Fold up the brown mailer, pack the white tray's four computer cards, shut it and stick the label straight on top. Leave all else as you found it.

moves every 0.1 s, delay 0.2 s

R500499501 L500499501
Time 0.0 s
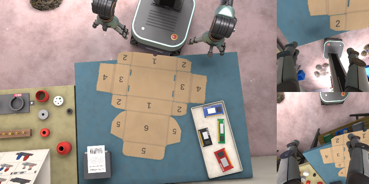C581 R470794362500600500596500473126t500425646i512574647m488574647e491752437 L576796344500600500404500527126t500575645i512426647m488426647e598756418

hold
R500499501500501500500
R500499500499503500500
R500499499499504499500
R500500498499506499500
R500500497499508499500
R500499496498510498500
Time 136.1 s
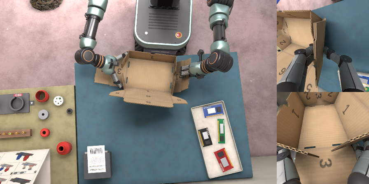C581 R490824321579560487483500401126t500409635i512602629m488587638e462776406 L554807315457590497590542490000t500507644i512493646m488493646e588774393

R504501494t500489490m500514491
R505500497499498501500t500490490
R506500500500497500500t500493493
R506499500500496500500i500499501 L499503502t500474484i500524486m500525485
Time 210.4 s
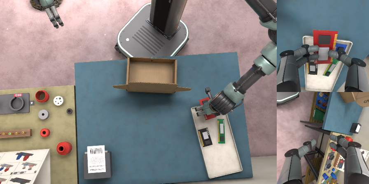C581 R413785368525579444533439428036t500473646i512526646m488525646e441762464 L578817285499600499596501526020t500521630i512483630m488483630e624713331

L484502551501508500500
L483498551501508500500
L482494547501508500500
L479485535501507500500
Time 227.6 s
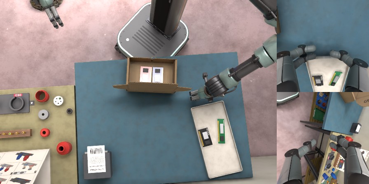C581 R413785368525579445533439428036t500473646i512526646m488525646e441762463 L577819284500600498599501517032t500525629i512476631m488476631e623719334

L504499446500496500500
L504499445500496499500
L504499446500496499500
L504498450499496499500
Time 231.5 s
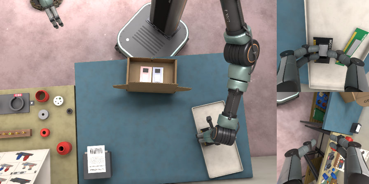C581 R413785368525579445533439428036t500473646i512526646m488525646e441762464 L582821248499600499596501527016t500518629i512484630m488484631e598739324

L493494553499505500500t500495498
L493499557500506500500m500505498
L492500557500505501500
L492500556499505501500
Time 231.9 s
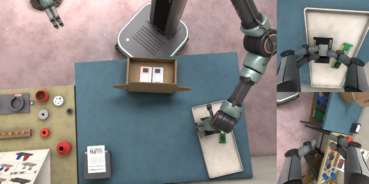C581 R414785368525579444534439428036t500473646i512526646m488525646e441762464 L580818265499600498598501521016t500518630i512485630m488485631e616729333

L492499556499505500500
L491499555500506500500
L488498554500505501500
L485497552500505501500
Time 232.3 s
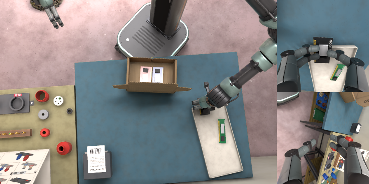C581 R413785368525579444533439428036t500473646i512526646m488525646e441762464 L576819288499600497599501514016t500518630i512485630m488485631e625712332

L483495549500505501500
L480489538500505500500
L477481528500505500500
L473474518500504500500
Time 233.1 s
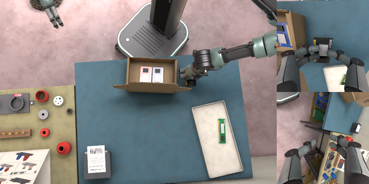C581 R413785368525579445533439428036t500473646i512526646m488525646e441762463 L558807314498600495600502500016t500518630i512485630m488485631e626708331

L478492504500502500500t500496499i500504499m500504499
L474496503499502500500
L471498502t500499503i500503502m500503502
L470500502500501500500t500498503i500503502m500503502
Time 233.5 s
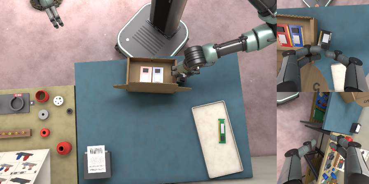C581 R414785368525579444534439428036t500473646i512526646m488525646e441762464 L548804315498600496600502498005t500512627i512489629m488490629e621734348

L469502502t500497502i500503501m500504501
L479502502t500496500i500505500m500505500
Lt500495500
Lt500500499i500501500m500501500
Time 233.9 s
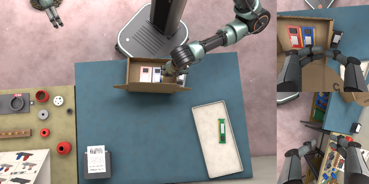C581 R413785368525579445533439428036t500473646i512526646m488525646e441762463 L536805316498600496600502497000t500510630i512492630m488493631e603755362

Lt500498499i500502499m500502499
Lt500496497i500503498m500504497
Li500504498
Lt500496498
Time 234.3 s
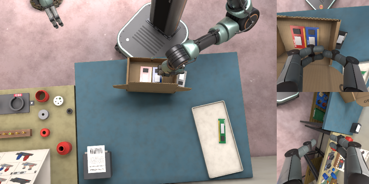C581 R414785368525579444533439428036t500473646i512526646m488525646e441762464 L536805316498600496600502497000t500506628i512496630m488496630e602756363

L511500500500501500500t500500499i500499500m500500499
L527500500500503500500t500509501i500490501m500490501
L537501500501504499500t500517502i500486501m500486501
L534501500501503500500t500517503i500483501m500482501
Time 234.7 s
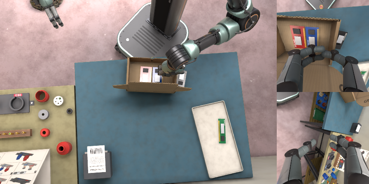C581 R413785368525579444533439428036t500473646i512526646m488525646e441762464 L538805316498600496600502496000t500506628i512496629m488496629e610749358

L528501500501503500500m500487501
L525501500501503500500
L524505500502503499500t500502500
L528515500502505499500t500501499
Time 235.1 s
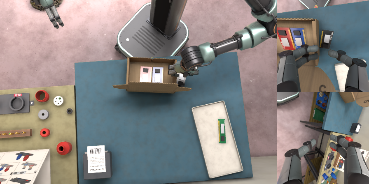C581 R414785368525579444534439428036t500473646i512526646m488525646e441762463 L552806315498600497600501491027t500523631i512479631m488479630e625723342

L528525499502506499500t500500499
L521531499501506499500
L510530501
L499524503500502500500
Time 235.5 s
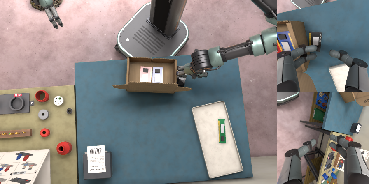C581 R413785368525579444533439428036t500473646i512526646m488525646e441762464 L562813315500600500599500484030t500524630i512477631m488477631e628717340

L491515503
L486507503
L486502503
L488499503
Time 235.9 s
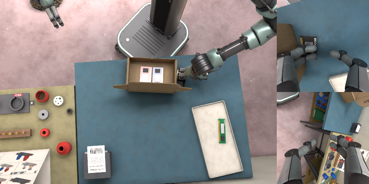C581 R414785368525579444534439428036t500473646i512526646m488525646e441762463 L562822315500600500598500481030t500524630i512477631m488477631e623734354

L489499503
L490499503
L490499503
L489498502
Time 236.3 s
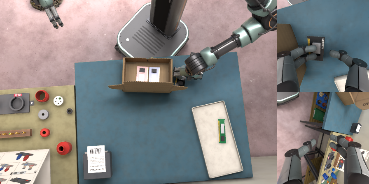C581 R413785368525579444533439428036t500473646i512526646m488525646e441762463 L556823316500600500598500481030t500524630i512477631m488477631e619741359

L491499502
hold
hold
L501499501
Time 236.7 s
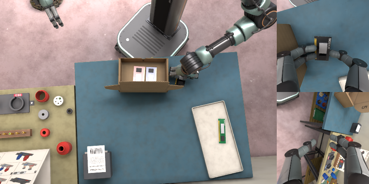C581 R413785368525579444533439428036t500473646i512526646m488525646e441762463 L552823317500600500598500481030t500524630i512477631m488477631e616745362

hold
L501501501
L503505502498500500500
L504509502497500500500
L503511502
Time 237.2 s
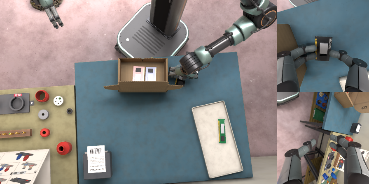C581 R413785368525579444533439428036t500473646i512526646m488525646e441762463 L553824317500600499598500481030t500524630i512477631m488477631e615746363

L501509501
hold
hold
hold
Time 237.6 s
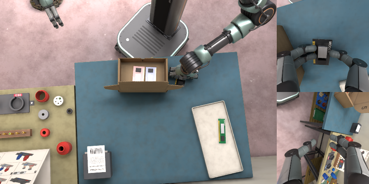C581 R413785368525579444533439428036t500473646i512526646m488525646e441762463 L553827317500600497598500481029t500524629i512478630m488477631e614747366

Li500499501
Lt500496500i500503501m500503500
Lt500495500i500504500m500505500
Li500505500
Lt500497500i500505500m500505500
Lt500497500i500504500m500505500
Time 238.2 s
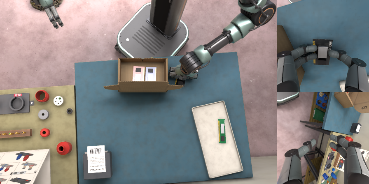C581 R413785368525579444533439428036t500473646i512526646m488525646e441762463 L553827317500600497598499481022t500520629i512481630m488481631e614747365

Li500499500m500501500
Lt500501499i500501500m500501499
Lt500499498i500502499m500502498
Li500503499m500503498
Lt500497499i500504499m500504499
hold
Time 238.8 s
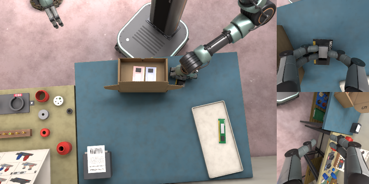C581 R413785368525579444533439428036t500473646i512526646m488525646e441762463 L553827317500600497598499481017t500519629i512484630m488484630e614747366

Lt500497499
hold
Lt500496499i500503499
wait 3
L501495500
L501489500
L500480501
L500472501
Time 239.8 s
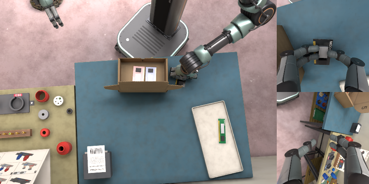C581 R413785368525579444533439428036t500473646i512526646m488525646e441762463 L554825317500600497598499481017t500518629i512484630m488484630e615746364

L500466500
L500465500
L494466501500498500500
L487471501501496500500
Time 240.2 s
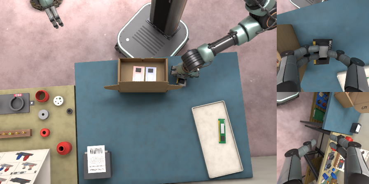C581 R413785368525579444533439428036t500473646i512526646m488525646e441762463 L554813317500600497598499481017t500518629i512484630m488484630e622735353

L476480500502494501500
L468490499502492501500
L462496500502491501500
L458498500503491501500
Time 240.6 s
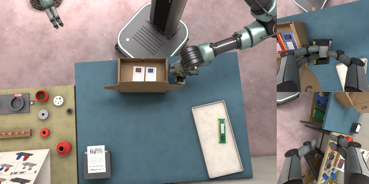C581 R413785368525579445533439428036t500473646i512526646m488525646e441762463 L547805316499600499599500488017t500518630i512484630m488484630e616743353

L457500500502493501500
L456504500501495501500
L457506501
L456508501500499500500
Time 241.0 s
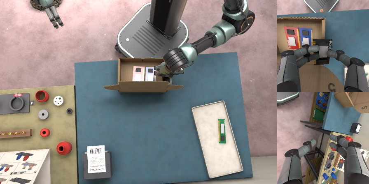C581 R413785368525579445533439428036t500473646i512526646m488525646e441762463 L529805316498600502600502499017t500518630i512484630m488484630e588763365

L457509501
L457510501
L464515501
L474523501
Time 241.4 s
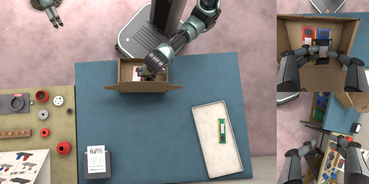C581 R413785368525579444533439428036t500473646i512526646m488525646e441762464 L511808316498600503600502501017t500518630i512484630m488484630e561768373

L487527500
L496526500
L501520500
L502514501
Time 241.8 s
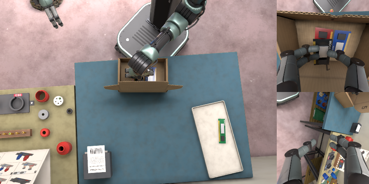C581 R413785368525579444533439428036t500473646i512526646m488525646e441762464 L501818316498600502600502501017t500518630i512484630m488484630e553768375

L502508501
hold
Li500504499m500503499
hold
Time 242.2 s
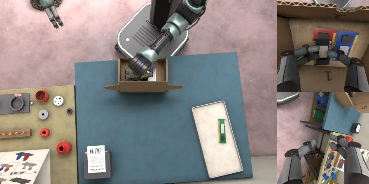C581 R413785368525579444533439428036t500473646i512526646m488525646e441762464 L501823316498600502600502501017t500518629i512484630m488484630e554768375

hold
Lt500499500i500502500m500501500
Lt500501500i500499500m500499500
Lt500502500i500498500m500498500
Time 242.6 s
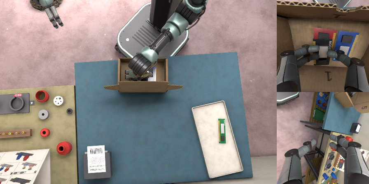C581 R413785368525579444533439428036t500473646i512526646m488525646e441762464 L501823316498600502600502501017t500518629i512484631m488484631e554768375

Lt500503500i500497499m500497499
Lt500505501i500496500m500496500
Li500495500m500495500
L501499500
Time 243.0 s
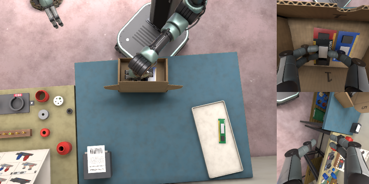C581 R413785368525579444533439428036t500473646i512526646m488525646e441762464 L501824316498600502600502501023t500521629i512481630m488481630e554768375

hold
hold
hold
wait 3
L501483501t500498500i500502500m500502500
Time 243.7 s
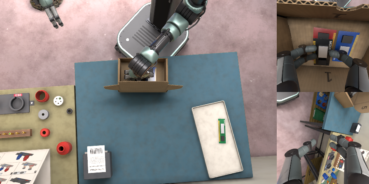C581 R413785368525579444533439428036t500473646i512526646m488525646e441762464 L501824316498600502600502501029t500524630i512478631m488477631e554768375

L504468501
L518464500
L536470500
L550476500
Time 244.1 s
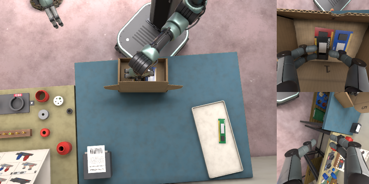C581 R413785368525579444533439428036t500473646i512526646m488525646e441762464 L506812316498600502600502501026t500522630i512479631m488479631e556768375

L556482499500501500500
L556488499
L552491500
L547495501
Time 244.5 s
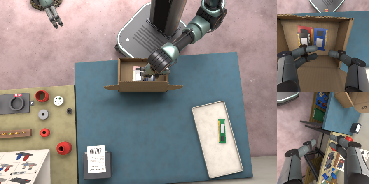C581 R414785368525579444533439428036t500473646i512526646m488525646e441762464 L528806315498600501600502500025t500522630i512479630m488479630e584765367

L544498501500501499500
L542501500
L543509497
L546519494
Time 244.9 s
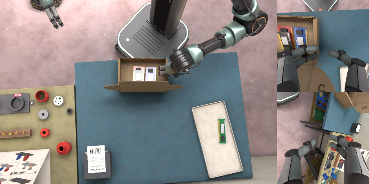C581 R413785368525579444533439428036t500473646i512526646m488525646e441762464 L546805316499600501600501499025t500522630i512479630m488479631e614744353

L547527491
L543528486500501500500
L536522474
L530514461499501500500
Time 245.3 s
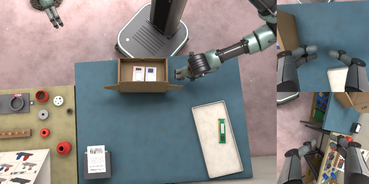C581 R413785368525579444533439428036t500473646i512526646m488525646e441762463 L562815312499600502600501499025t500522630i512479631m488479631e626720341

L525506453
L524503449499501499500
L526500451
L528500454
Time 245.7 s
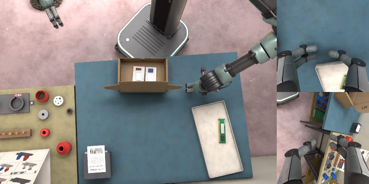C581 R413785368525579444533439428036t500473646i512526646m488525646e441762463 L573819294499600501600501497025t500522630i512479631m488479631e625717335

L530499456499501500500
L530499457
L532499456499501499500
L531500456
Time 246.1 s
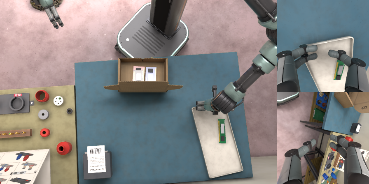C581 R413785368525579444533439428036t500473646i512526646m488525646e441762464 L586819275499600501600501496025t500522630i512479630m488479631e621720332

L531500456
L528499461
L518499476
L506499493499501499500
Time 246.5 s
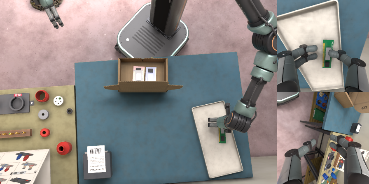C581 R413785368525579445533439428036t500473646i512526646m488525646e441762464 L599820255499600501600501496025t500522630i512479630m488479631e612730328

hold
hold
hold
hold
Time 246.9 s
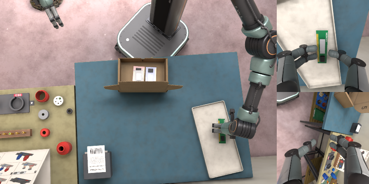C581 R413785368525579444533439428036t500473646i512526646m488525646e441762464 L600820254500600501600500495025t500522630i512479630m488479631e610730327

hold
L499498501
hold
hold
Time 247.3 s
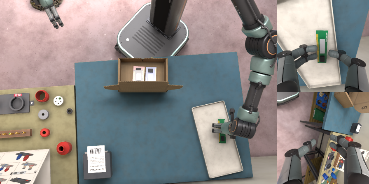C581 R413785368525579445533439428036t500473646i512526646m488525646e441762464 L600820254500600500600500495025t500522630i512479631m488479631e610730327

hold
L500500501500499500500i500501500m500501500
L500507500499497501500
L500514499498495502500t500498498i500503499m500503499
L500516500499496501500t500499500i500501500m500501500
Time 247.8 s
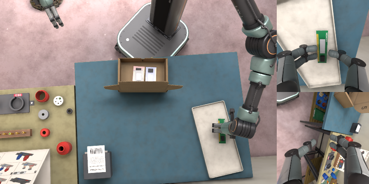C581 R413785368525579444533439428036t500473646i512526646m488525646e441762464 L600820254500600500600500496025t500522630i512480630m488480630e609731327

L500512500t500498499i500502499m500502499
L500506501t500500501i500499501m500499501
L500504502
hold
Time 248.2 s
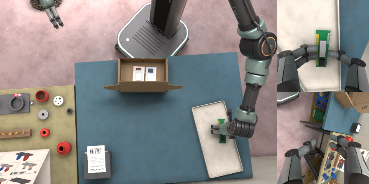C581 R413785368525579444533439428036t500473646i512526646m488525646e441762464 L600825254499600499600501501021t500520628i512482630m488481630e606735327

hold
Lt500496501i500505500m500505500
Lt500495501
Li500505500m500505500
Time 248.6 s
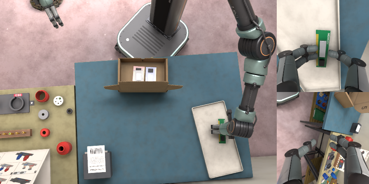C581 R413785368525579444533439428036t500473646i512526646m488525646e441762464 L600825253500600499600500501023t500520629i512481631m488480631e606735327

Lt500495500i500505500m500505500
Li500505500m500505500
Lt500496500i500505500m500505500
Lt500495500i500506500m500506500
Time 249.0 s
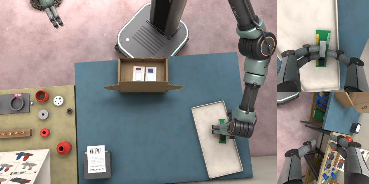C581 R413785368525579444533439428036t500473646i512526646m488525646e441762463 L600825253500600499600500501013t500517630i512487631m488487631e606735326

Lt500500499i500501500m500501500
Lt500498498i500502498m500502498
Lt500496498m500502498
hold
Li500502499
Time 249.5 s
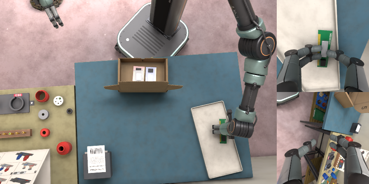C581 R413785368525579444533439428036t500473646i512526646m488525646e441762463 L600825253500600499600500500010t500517629i512490630m488490630e606735326

Lm500502499
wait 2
L498500503
L495497503
L490497502
L487498501t500495498i500503499m500503499
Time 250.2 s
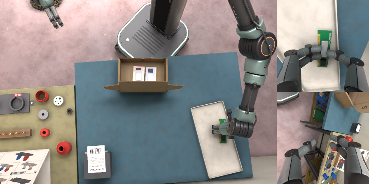C581 R413785368525579444533439428036t500473646i512526646m488525646e441762464 L599825254499600499600501500009t500516629i512490631m488490631e606735327

L490501501
L495504502
L499505502
hold
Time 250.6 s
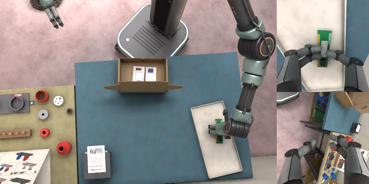C581 R413785368525579444533439428036t500473646i512526646m488525646e441762464 L595825253499600499600501500009t500516630i512490631m488490631e605736327

L500504502
hold
hold
L501498502
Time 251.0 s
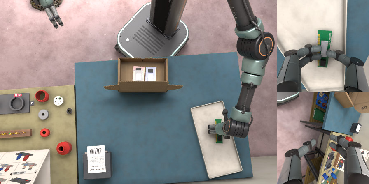C581 R413785368525579444533439428036t500473646i512526646m488525646e441762463 L595825254499600499600501500009t500516629i512490630m488490631e605736327

L501492502
L500482504
L496476510
L487482525
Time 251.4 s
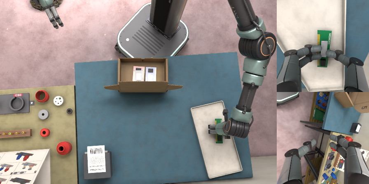C581 R413785368525579445533439428036t500473646i512526646m488525646e441762464 L595822254499600499600501500009t500516630i512489631m488489631e608733327

L478492540
L473498549
L472499550
L473500550
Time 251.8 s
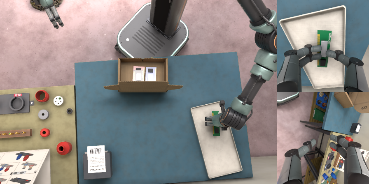C581 R414785368525579444533439428036t500473646i512526646m488525646e441762464 L587818267499600499600501500009t500516630i512489631m488489631e619723331

L473500549
L474499548
L475499548501500501500
L477498548
